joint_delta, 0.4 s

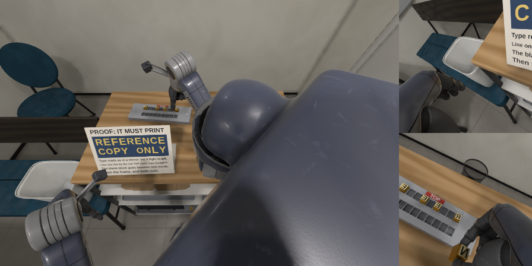R joints 74 35 -40 114 18 -112 50, 387 -444 166, 12 27 -95, 39 -90 -21, 8, tips 15 31 124, 15 63 126, 6 44 67, -10 41 60, -22 41 54. L joints -34 17 -6 108 -21 -95 33, 429 4 97, 0 0 -100, -100 0 0, 96, tips 15 12 123, 21 -106 124, 4 -106 125, -13 -107 122, -28 -104 102. Torso joints 587. Base. Head -62 54. Camera 67 -66 639, 27 -52 -81, -88 -47 0

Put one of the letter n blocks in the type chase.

R386577498296491623557492t501507498i501494498m500500501r500500500l500500500 L500499500501500499500500 B500500500 E501500
